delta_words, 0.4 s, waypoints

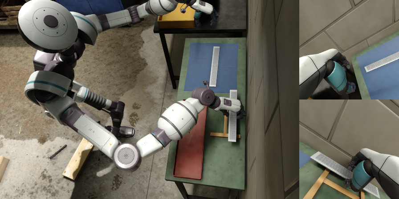R 163 1306 633, 12 99 -3, 98 -12 -17, 32, tips 21 32 153, 30 84 154, 6 85 155. L 86 1214 1207, 1 100 0, -100 1 7, 54, tips 21 -21 153, 30 -95 155, 6 -95 154. Base. Camera 2190, -18 85 50, 98 21 0

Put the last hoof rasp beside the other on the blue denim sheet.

R left 23 up 22 away 161 tipaway 1 cw 1 tipleft 2 close 15t504534489i499479494m500487496 L away 1 open 1t500500500i500501500m500500500
